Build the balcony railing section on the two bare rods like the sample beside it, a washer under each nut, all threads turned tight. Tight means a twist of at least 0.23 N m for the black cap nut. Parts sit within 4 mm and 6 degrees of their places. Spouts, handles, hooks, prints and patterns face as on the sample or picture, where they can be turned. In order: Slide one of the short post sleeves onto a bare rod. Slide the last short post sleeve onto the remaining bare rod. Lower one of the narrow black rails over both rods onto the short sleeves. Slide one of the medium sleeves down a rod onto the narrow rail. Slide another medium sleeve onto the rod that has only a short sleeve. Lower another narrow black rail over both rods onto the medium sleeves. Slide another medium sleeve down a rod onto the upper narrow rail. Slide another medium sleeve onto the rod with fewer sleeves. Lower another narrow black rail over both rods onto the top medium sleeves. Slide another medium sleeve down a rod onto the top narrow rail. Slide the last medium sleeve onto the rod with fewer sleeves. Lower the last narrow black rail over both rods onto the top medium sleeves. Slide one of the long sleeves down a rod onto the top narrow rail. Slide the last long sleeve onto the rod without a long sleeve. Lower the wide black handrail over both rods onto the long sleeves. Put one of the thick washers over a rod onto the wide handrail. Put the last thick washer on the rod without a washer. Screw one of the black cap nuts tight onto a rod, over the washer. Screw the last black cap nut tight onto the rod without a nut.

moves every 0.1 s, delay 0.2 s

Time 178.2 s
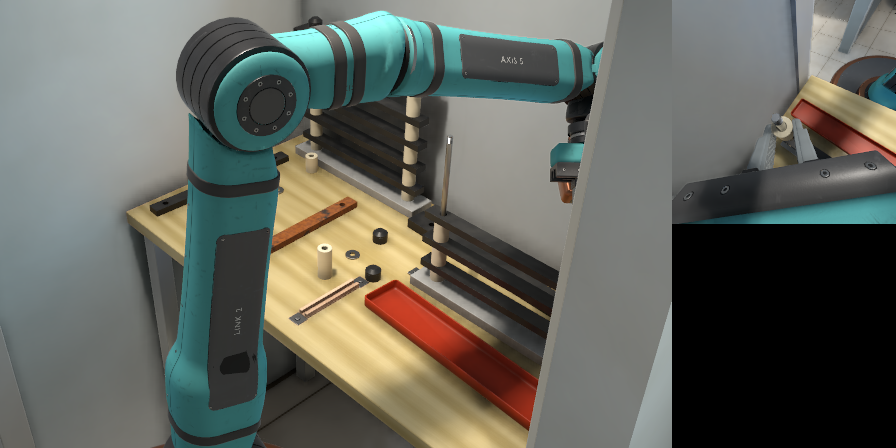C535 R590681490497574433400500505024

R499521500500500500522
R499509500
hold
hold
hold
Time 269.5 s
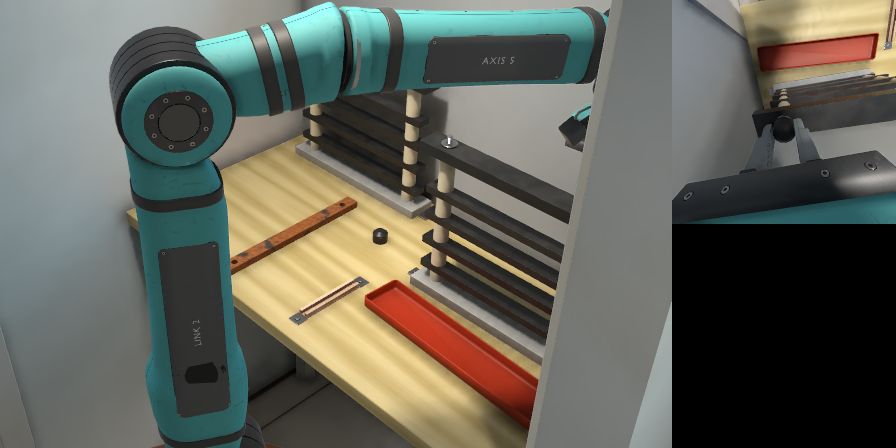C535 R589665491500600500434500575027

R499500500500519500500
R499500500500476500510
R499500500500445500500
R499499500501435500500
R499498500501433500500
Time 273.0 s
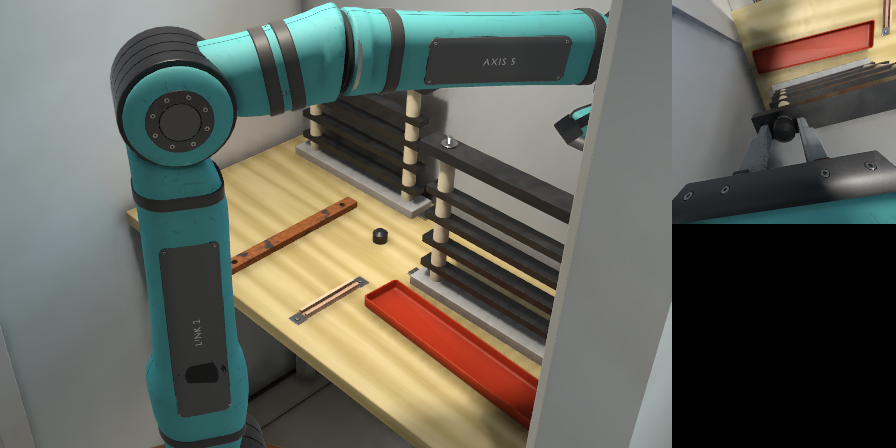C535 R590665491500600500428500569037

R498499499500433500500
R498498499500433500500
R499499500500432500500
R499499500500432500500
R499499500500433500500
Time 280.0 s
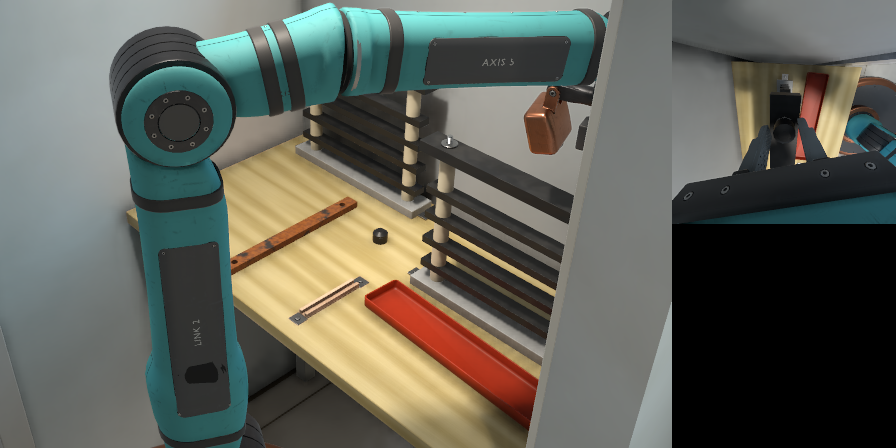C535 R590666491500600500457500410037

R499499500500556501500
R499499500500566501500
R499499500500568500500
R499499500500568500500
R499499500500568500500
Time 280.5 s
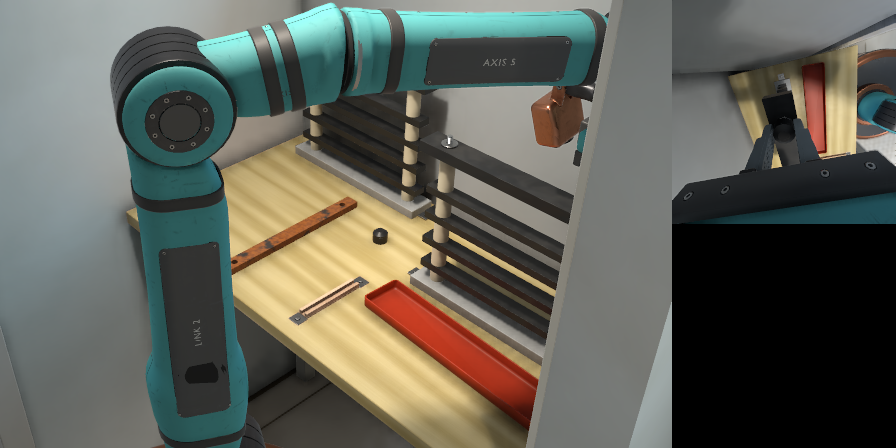C535 R590666491500600500421500439027

R499499501500567500500
R499499501500567500500
R499499501500568500500
R500499501500568500500
R500499501500568500500
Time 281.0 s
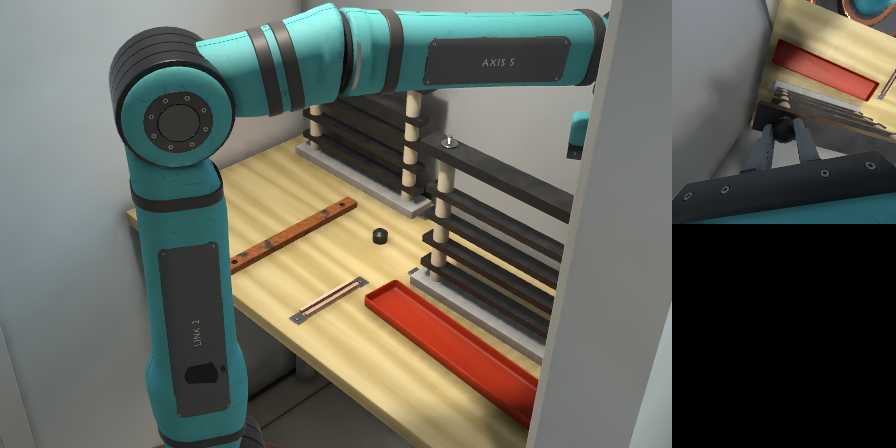C535 R589666491500600500407500538027

R500499500500567500500
R500499500500560500506
R500499500500521500500
R500499500500477500510
R500499500500445499500
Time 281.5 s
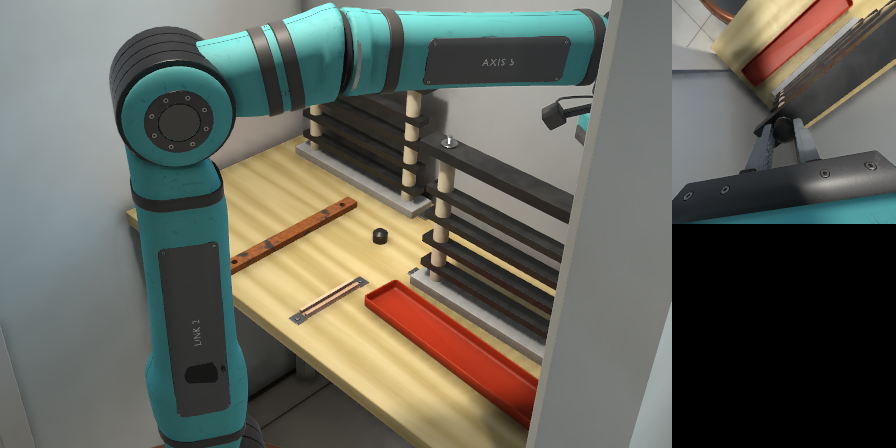C535 R589666491500600500481500598027

R499499500500434499500
R498499500501433500500
R499499500500433500500
R499499500500433500500
R499498500500432500500
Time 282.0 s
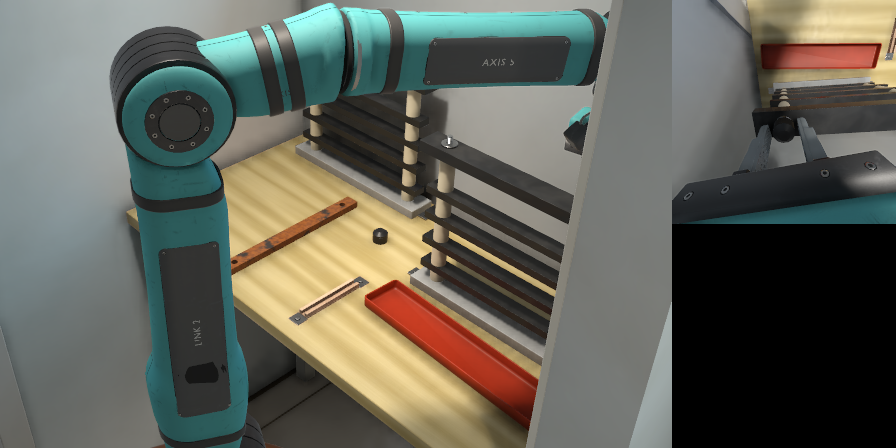C535 R589666491500600500415500553037

R499498499500432500500
R499499499500432500500
R499499500500433500500
R499499500500433500500
R499499500500433500500
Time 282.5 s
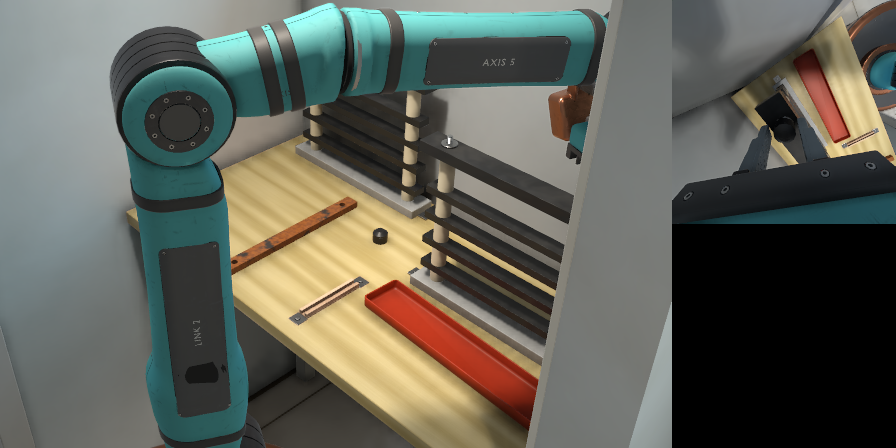C535 R590666491500600500412500452037

R499499500500436500500
R498499500500456500500
R499498500500478500500
hold
hold
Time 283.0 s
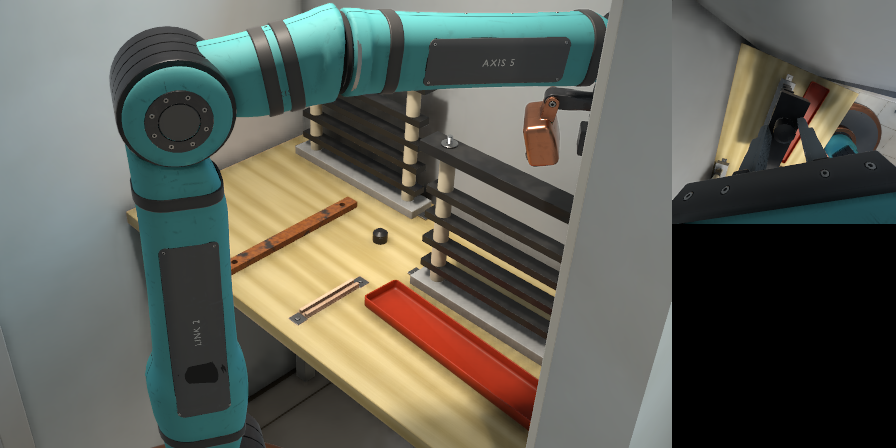C535 R590666491500600500482500402037

hold
R498499500500523500463
R498499500500547500500
R498499500500564500500
R499499500500567500500
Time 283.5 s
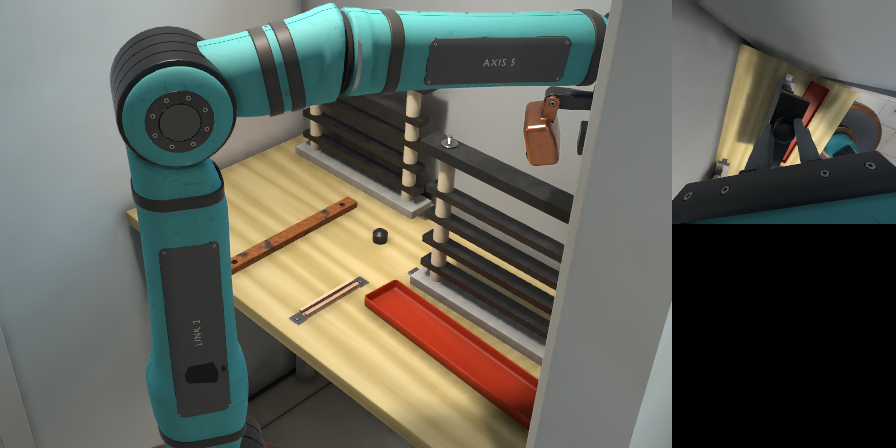C535 R590666491500600500470500404027

R499499500500568500500
R499499500500568500500
R499499501500568500500
R499499501500567500500
R499499501500567500500
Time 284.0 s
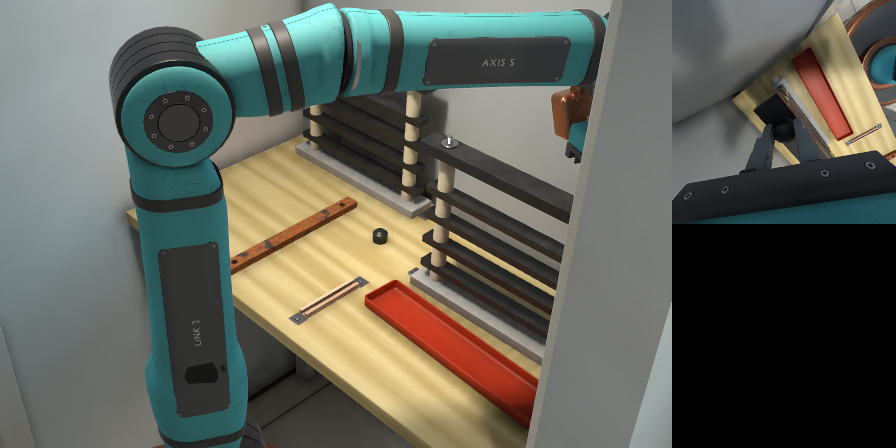C535 R589666491500600500403500477027

R499499501500568500500
R500499501500568500500
R500499501501568500500
R500499501501567500500
R500499500500560500507
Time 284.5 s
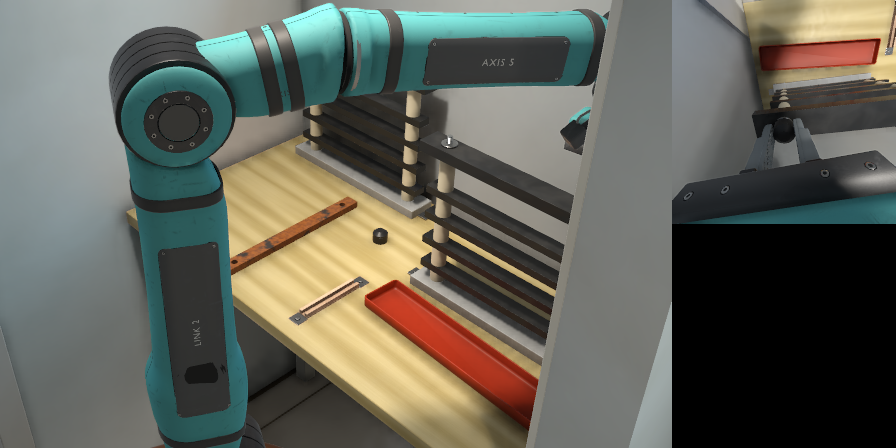C535 R589666491500600500431500573027

R500499500500521500500
R500499500501477500511
R500499500501445499500
R499499500500435499500
R499498500500433499500
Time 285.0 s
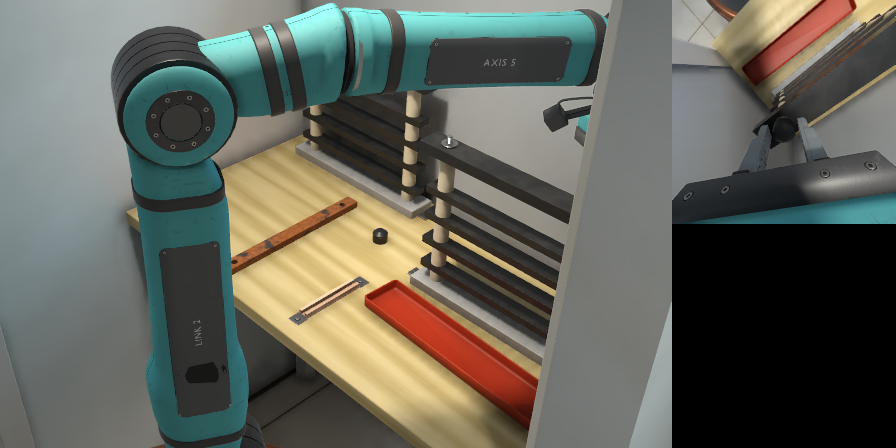C535 R590666491499600500462500592038

R499499500500432500500
R499499500500432500500
R499499500500432500500
R499498500500433500500
R499498499500433500500
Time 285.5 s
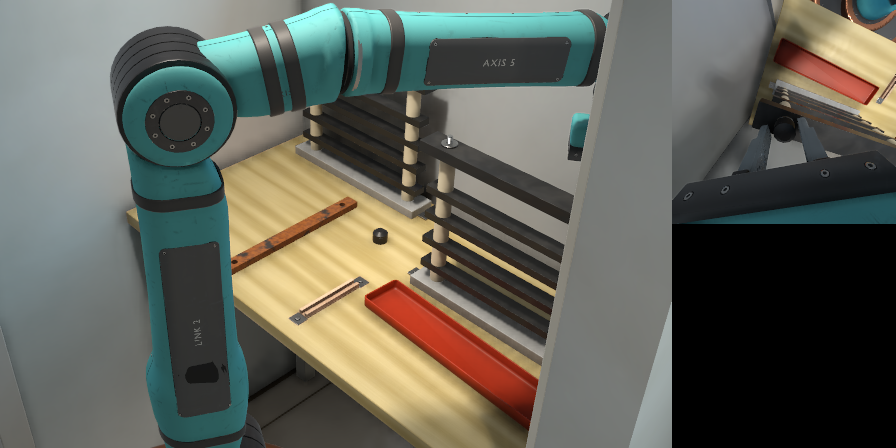C535 R590666491500600500401500513038

R499499499500433500500
R498499500500432500500
R498499500500432500500
R499499500500440500489
R499499500500479500500
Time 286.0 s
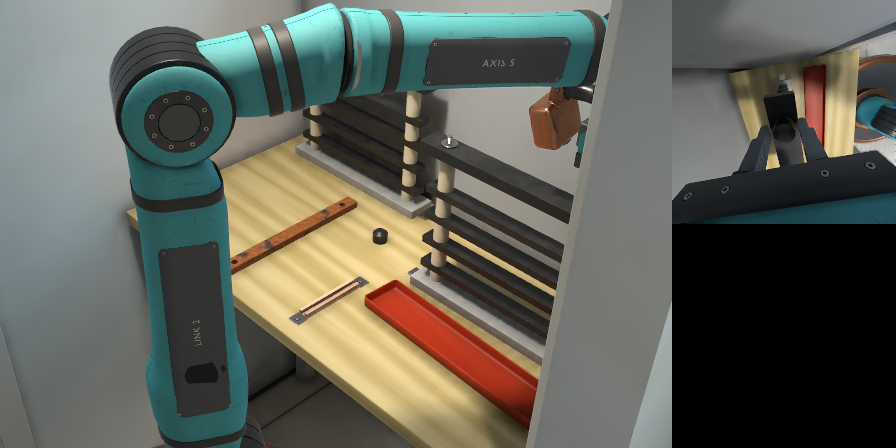C535 R590666491500600500439500421038

R499499500500524500472
R499499500500556500500
R499499500500566500500
R499499500500567500500
R499499500500567501500
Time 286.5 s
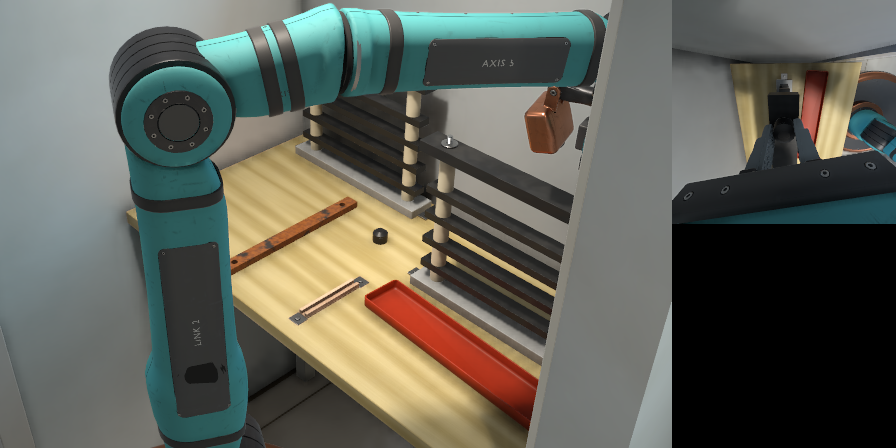C535 R589666491500600500435501424027

R499499500500568501500
R499499500500568501500
R499499500500568500500
R499499500500567500500
R500499500500567500500
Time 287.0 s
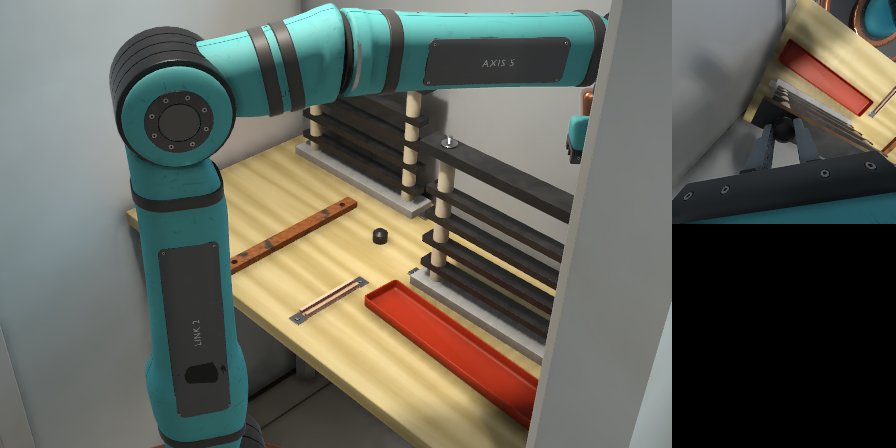C535 R589666491500600500402500519027

R500499500500567500500
R500499500500568500500
R500499500500560500507
R500499500500521500500
R500499500500477500511
